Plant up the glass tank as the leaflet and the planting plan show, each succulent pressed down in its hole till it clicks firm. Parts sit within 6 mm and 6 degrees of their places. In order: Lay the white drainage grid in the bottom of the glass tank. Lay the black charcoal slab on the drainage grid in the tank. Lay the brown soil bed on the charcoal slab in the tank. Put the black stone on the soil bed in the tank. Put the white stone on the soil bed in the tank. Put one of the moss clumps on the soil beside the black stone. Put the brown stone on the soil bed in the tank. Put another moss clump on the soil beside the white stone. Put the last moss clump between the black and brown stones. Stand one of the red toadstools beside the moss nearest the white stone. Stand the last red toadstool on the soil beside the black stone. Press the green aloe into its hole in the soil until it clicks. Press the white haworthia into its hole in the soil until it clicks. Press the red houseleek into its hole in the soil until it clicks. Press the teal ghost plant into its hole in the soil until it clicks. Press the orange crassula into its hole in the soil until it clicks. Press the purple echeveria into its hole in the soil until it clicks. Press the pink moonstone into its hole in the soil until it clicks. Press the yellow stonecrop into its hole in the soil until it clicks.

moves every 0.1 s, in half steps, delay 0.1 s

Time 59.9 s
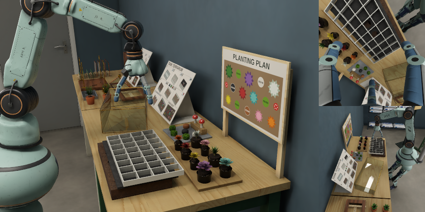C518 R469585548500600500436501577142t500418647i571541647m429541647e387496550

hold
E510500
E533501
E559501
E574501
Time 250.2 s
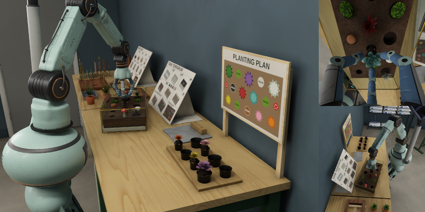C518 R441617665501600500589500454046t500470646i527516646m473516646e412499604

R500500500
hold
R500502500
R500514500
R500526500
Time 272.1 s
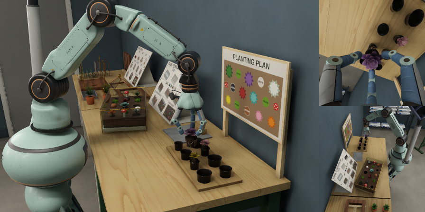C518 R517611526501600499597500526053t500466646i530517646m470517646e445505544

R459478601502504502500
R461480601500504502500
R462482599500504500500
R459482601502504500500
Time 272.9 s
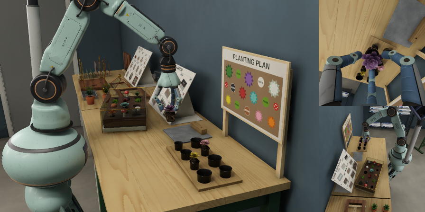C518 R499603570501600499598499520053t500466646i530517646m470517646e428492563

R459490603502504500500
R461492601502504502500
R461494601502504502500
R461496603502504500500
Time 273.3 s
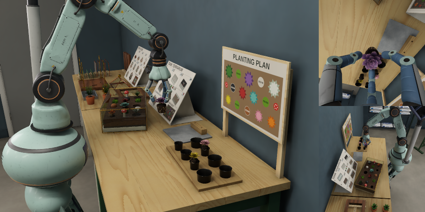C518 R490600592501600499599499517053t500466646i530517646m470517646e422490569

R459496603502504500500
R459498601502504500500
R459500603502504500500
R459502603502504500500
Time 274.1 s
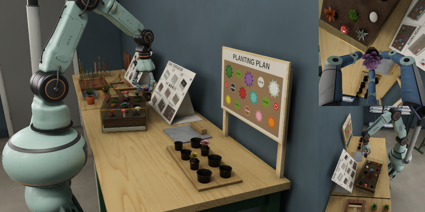C518 R472600636501600500599500511053t500466646i530517646m470517646e419492586

R459518601502504500500
R460524599
R462530597502504500500
R465540590502504500500
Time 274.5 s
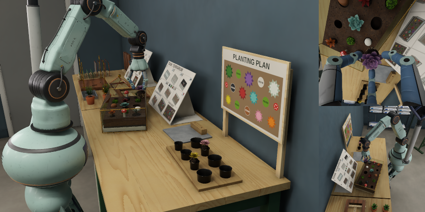C518 R463604658501600500600499508053t500466646i530517646m470517646e419498598

R469550578502504500500
R480552551
R490546525502502500500
R497528508
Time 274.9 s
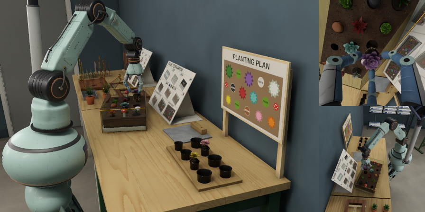C518 R457614674501600500600499505053t500466646i530517646m470517646e420506610

R500508502
hold
hold
R500514500
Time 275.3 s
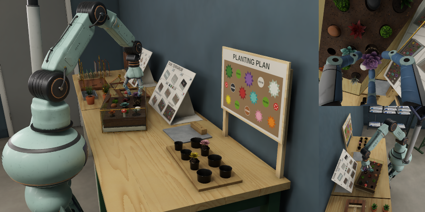C518 R456617675501600501600499505053t500466646i530517646m470517646e420508612

R500526500
R500532500
R502532502
R500530500
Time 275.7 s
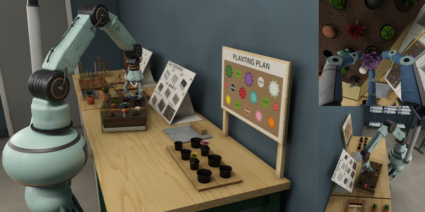C518 R456623676500600501600499505053t500466646i530517646m470517646e421510613

R500528498
R500522500
R500520500
R502516500
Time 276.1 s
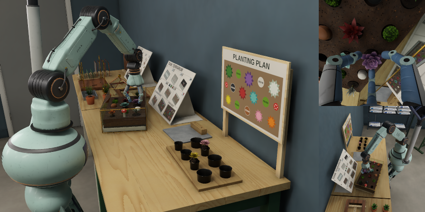C518 R456628676500600501600500505053t500465646i530517646m470517646e423513615

R502520500
R500522500m518491494
hold
R500512498
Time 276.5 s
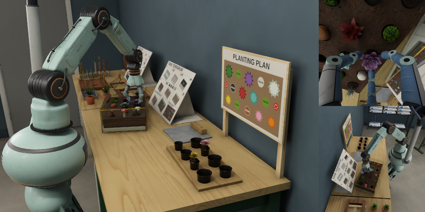C518 R456628676501600501600499505053t500465646i529517645m470517646e423513616

R500506498
R500500498
R500496498
R502496498
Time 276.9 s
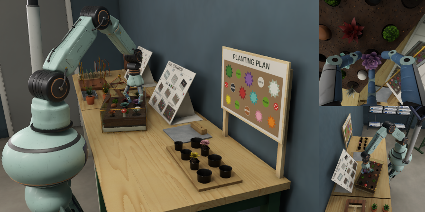C518 R456628676501600501600499505053t500465646i530517645m470517646e423513615

R500496498
R500496498
hold
R500500500
hold
Rm518490494
R500498498500500500500
Rt500512497i484492495m515491495
Rt500505499i493496498m506496498
R500500500t500499500i501500500m499501500
Rt500499500i501501500m499501500
hold
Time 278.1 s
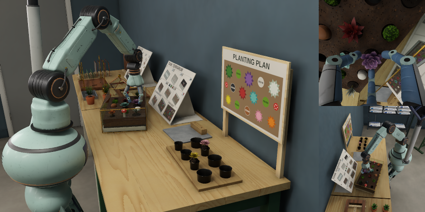C518 R456628675501600501600499505057t500463646i532517646m469517646e423513615

hold
R500474498
R503450494498502500500
R516442476498506500500
R530448454500510500500
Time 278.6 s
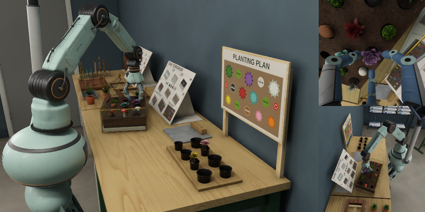C518 R456623675501600501600499504057t500463646i532518646m469518646e422510613

R543460432500514500500m499501500
R552470417500516500500
R555482412500516502500
R555488410498516502500m501500500
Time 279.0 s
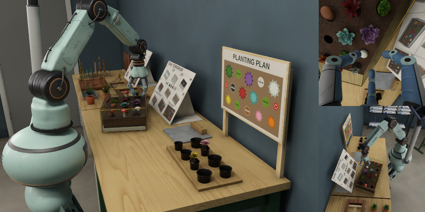C518 R465614661501600501600499494057t500463646i532518646m468518646e423503603

R555494410498516500500t500504499i495498499m506497499
R555498410498516500500t500500501i501501500m500500501
R557498410498516500500t500504500i496498500m504498500
R555500412498514500500t500499500i501501501m498501500
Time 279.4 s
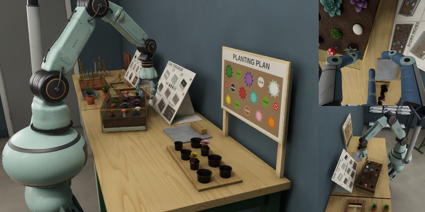C518 R477612642500600501598500482052t500465646i529517645m471517646e426499593

R555504410498514498500m499501500
R555504410500516498500t500499500m498501500
R557504408500516500500
R557506408498516500500i500499500m501500500
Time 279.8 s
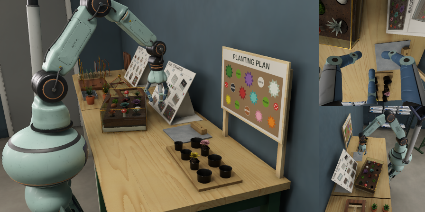C518 R489613622501600501596500471054t500464646i530518646m470518646e431499584

R557508410498516500500i500500501m501500500
R555510412498516500500i500499500
R555510412498516500500t500501500
R555510410498516498500
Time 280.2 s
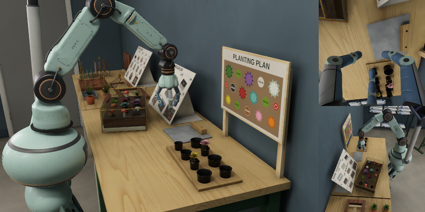C518 R502614603500600500592500460054t500465646i530517647m470518646e437500577

R555510410498514498500
R555512412500514500500i499500500m500499500
R555512412500516500500t500504499i495498499m505497499
R555514412498516498500t500501500i499500500m500499500
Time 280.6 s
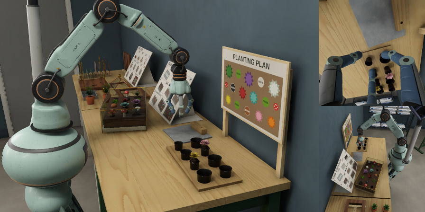C518 R514616583500600500587500450053t500466646i530517646m470518646e445505569

R555514412498516498500t500504499i495498499m504497499
R555516410498516500500t500499501i502501501m499501501
R553516413498516500500
R550518419500514500500i502501501
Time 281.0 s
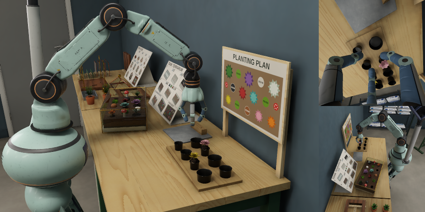C518 R526619564500600500580500440046t500469646i527516646m473515646e453512561

R539516435500510498500m499500500
R527514456498508498500
R514508478
hold
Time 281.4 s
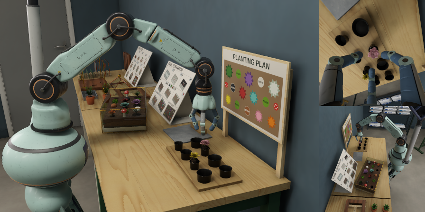C518 R535623550500600500574500433050t500467647i529517647m471516647e459519554

hold
hold
hold
R502516500
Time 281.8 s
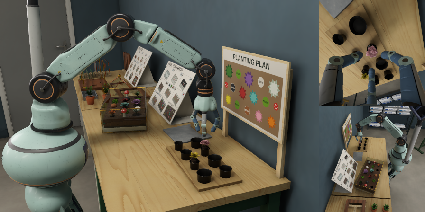C518 R535623549501600499574499433050t500467647i529517647m471516646e459520553

R502530500
R502538500
R500536500
R500532500
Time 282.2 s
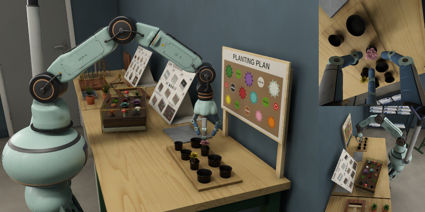C518 R536628549500600499574499433050t500467647i529517647m471516646e461523553

R500526500
R500516500
hold
hold
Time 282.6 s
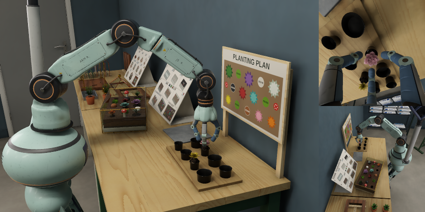C518 R536634549500600499574499433050t500467647i529517647m471516646e462525553

Rt500507500i494497500m505497500
Rt500502499i498499499m502499499
Rt500507498i491495497m508495498
Rt500502499i498499499m501500499
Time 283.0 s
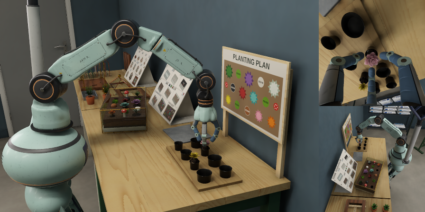C518 R536634549501600499574499433044t500470647i526515647m474515646e462525553

Rt500508498i491495497m508496497
Rt500513496i485491494m515492494
Rt500516494i480488491m520489491
Rm519489492
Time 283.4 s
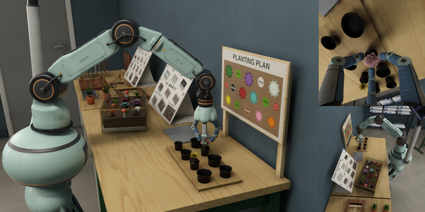C518 R536634549501600499574499433040t500473646i524514646m475514645e462525553

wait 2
R500478500
R498456502i481490492
R491448509
R481454519500502500500
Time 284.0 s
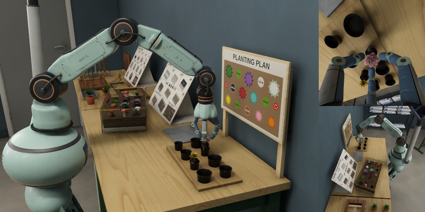C518 R536629549501600499574499433040t500473646i524514646m475514645e461523553

R463456539500504500500
R442456557500504502500
R430460568500504502500
R425466573502506500500
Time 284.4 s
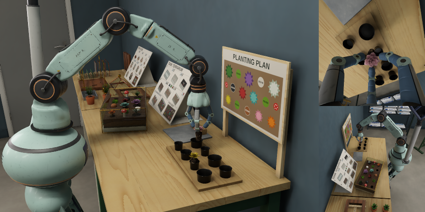C518 R528620557501600499573499431040t500473646i524514646m475514645e453512557

R425470573502506500500
R423472573500506502500
R423474573500504502500
R423476575502504502500
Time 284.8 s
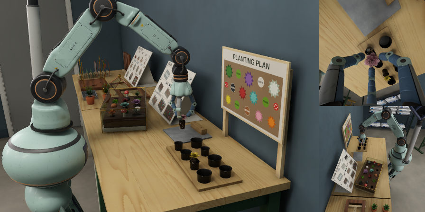C518 R511613572501600499570499428040t500473646i524514646m475514646e440501564

R423478577502506502500
R423480577
R423482577500504502500
R423482575502506502500
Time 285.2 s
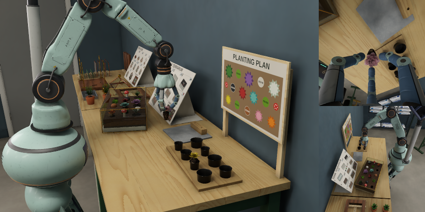C518 R494608588501600500567499426040t500473646i524514646m475514646e428493570

R425484575502506502500
R425486575502504500500
R423488577500504500500m519491492
R421490576500506502500
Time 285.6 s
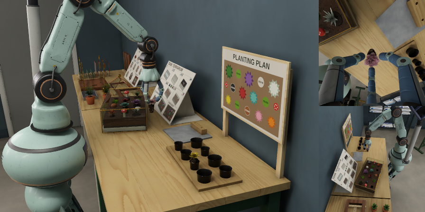C518 R477605605501600500564499423040t500473646i524514646m475514646e417488573

R421492576502506502500
R423492577502504502500
R423496577502504502500
R423500577502506502500
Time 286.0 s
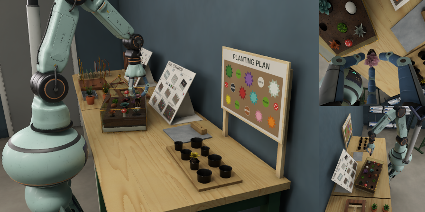C518 R460603621501600500561499421040t500473646i524514646m475514645e410486576

R423502577502506502500
R423508577502506502500
R423514577
R425522575502504500500
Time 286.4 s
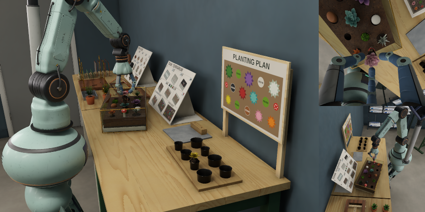C518 R443604637501600500558499418040t500473646i524514646m475514646e406486582

R432538568502506500500
R442550559
R461554540502504502500
R481546519
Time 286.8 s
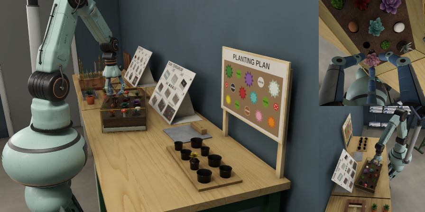C518 R428611652501600500555499417038t500474646i523514646m476514645e404490593

R493528507
hold
hold
hold
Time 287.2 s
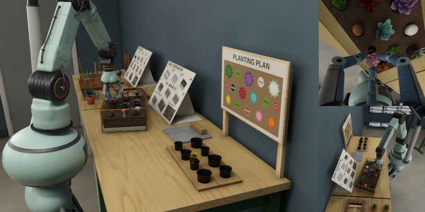C518 R425617654500600501554500416038t500474646i523514646m476514645e405493598

R502514500
R504528501
R502534500
R500532500
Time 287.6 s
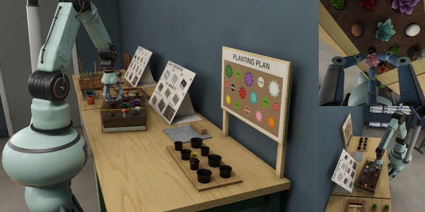C518 R426620654500600501554501416038t500474646i523514646m476514645e406494599

R500530500
R500528498
R500524500
R500520500
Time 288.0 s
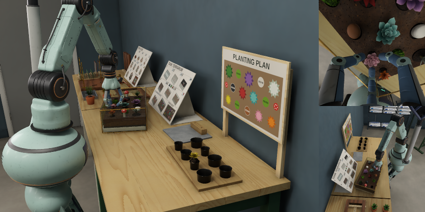C518 R426627654500600501554501416038t500474646i523514646m476514645e408497603

R500516500
R500520500
R500522500
hold
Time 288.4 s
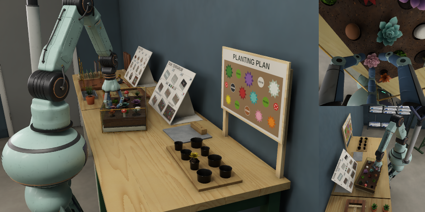C518 R426629654500600501554501416038t500474645i523514645m476514645e409498605

R500514500
R500504498
R500498498
R500496500
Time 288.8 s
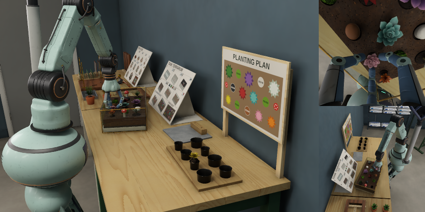C518 R426629654500600501554501416038t500474645i523514645m476515645e409498605

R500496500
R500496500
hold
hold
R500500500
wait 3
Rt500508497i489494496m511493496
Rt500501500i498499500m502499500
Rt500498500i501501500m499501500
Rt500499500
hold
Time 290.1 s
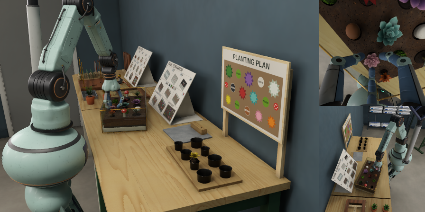C518 R426628654500600501554501416042t500472646i524514646m474515646e408497604

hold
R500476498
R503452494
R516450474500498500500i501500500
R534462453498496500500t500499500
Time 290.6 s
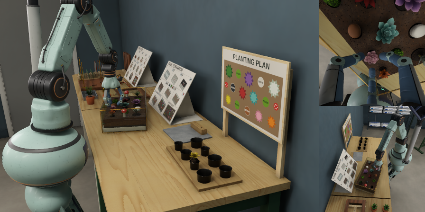C518 R426623654500600501554501416042t500472646i524515646m474516646e407495601

R549472433498496500500t500498501i502501501m500500501
R557478420500496500500t500497501m499500501
R563484413500494500500
R563490411498494500500i501500500
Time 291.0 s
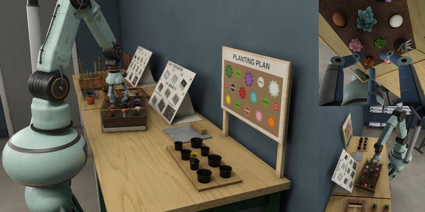C518 R436617641500600501557501418045t500470647i526515647m474516646e408490590

R563494413498494500500i501500500
R563494413498494500500
R565496413498494498500
R565498411498494498500t500499500m499500500
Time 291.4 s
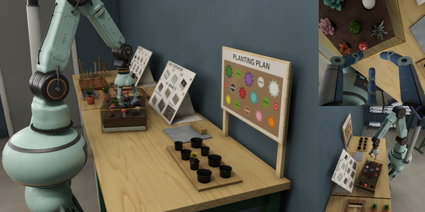C518 R449615622500600501561501420046t500469647i527515647m473516646e410487580

R565500411498494500500
R563500411498494500500
R565500411498494498500
R565502411498494498500
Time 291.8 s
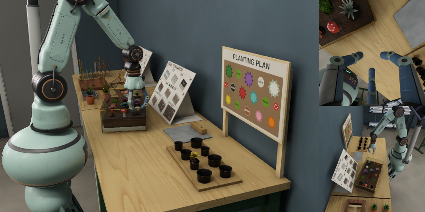C518 R463614603500600501564501423047t500468647i527515647m473516646e414487573

R565504411498494500500
R563504411498494500500i501501500
R565504411498494498500
R565504411498494498500
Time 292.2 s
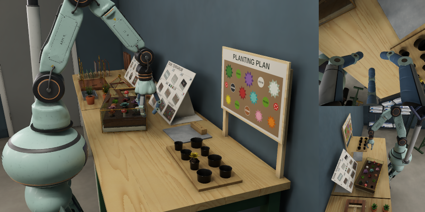C518 R477615583500600501567501426047t500468647i527516647m473516646e421489567

R565506411496494499500
R565508411496494499500
R565508411498494498500
R563508411498494498500t500499500m499501500
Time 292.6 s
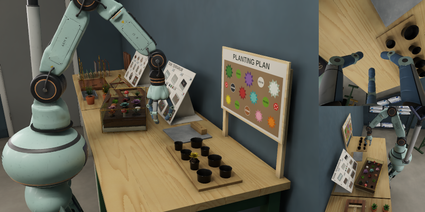C518 R491616565500600500571500429048t500468647i528516647m472516646e429493561

R563510411498494500500
R563510413498494500500
R565512411498494498500
R563514411498494498500
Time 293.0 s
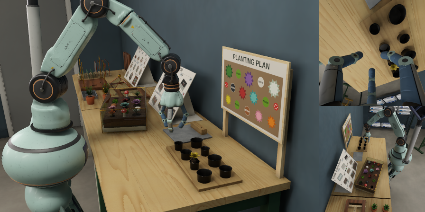C518 R504617546500600500574500433049t500467647i528516647m472516647e439499553

R560516415
R557518422500496500500
R544520438500496500500
R529520460498496498500
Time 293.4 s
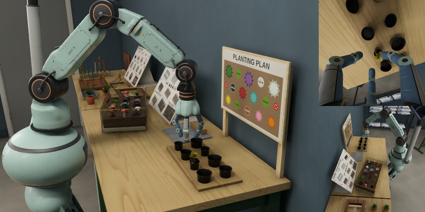C518 R518621527500600500576500435050t500467647i528516647m472517647e449509544

R513512482
R503504494
hold
hold
